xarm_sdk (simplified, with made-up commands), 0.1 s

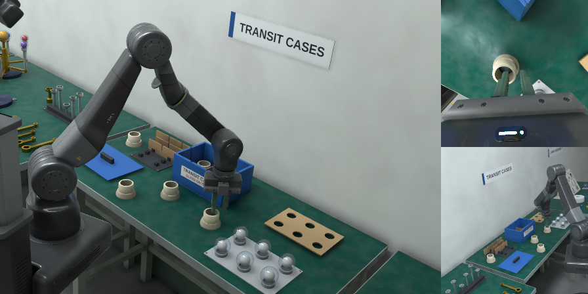R 363 -386 857, 0 0 -100, 45 -89 0, 22. Base. Camera -907 -827 1729, 84 31 -44, 39 -91 11
arm.set_servo_cartesian([362.5, -385.5, 856.9, -179.8, -0.1, 26.8])
arm.set_gripper_position(172)
base.move(0.0, 0.0, 0.0)

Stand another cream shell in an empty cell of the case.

arm.set_servo_cartesian([362.3, -386.0, 843.1, -179.8, -0.1, 26.8])
